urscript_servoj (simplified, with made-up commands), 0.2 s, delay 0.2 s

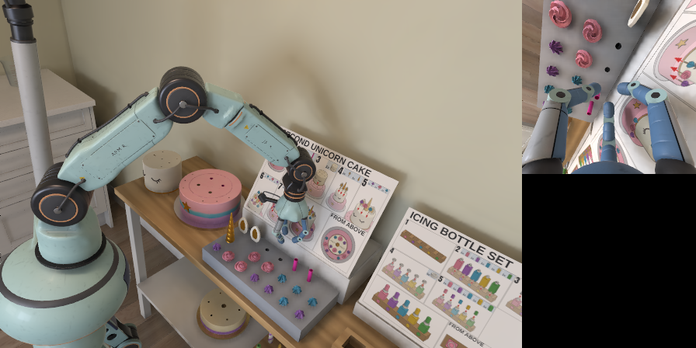R joints 15 38 86 2 51 -32, 544 -146 98, 0 0 -100, 96 27 0, 29, tips 0 -22 146, 19 12 146, -20 11 146. Torso joints 312. Base. Camera 58 -828 845, 41 74 -54, 90 -43 8
servoj([0.2624, 0.6645, 1.5030, 0.0322, 0.8948, -0.5522])
rq_move(203)
set_thumb([0.000, -0.022, 0.146])
set_index([0.019, 0.012, 0.146])
set_middle([-0.020, 0.011, 0.146])
set_torso([0.312])
set_base([0.000, 0.000, 0.0000])

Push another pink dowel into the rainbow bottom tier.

servoj([0.3331, 0.7472, 1.4067, 0.0280, 0.9087, -0.6109])
rq_move(204)
set_index([0.019, 0.011, 0.146])
set_base([0.000, 0.000, 0.0001])
